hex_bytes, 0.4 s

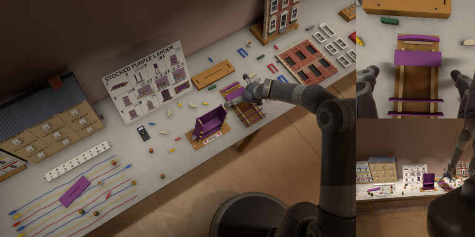R 338 1228 643, -21 91 37, 86 -1 51, 150, tips 0 -88 176, 30 122 159, 0 85 178, -30 124 157. Base. Camera 1300, 0 92 39, 100 0 0

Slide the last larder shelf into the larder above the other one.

81C8049CA80080080003C800800800800800800800800800800800800800800800
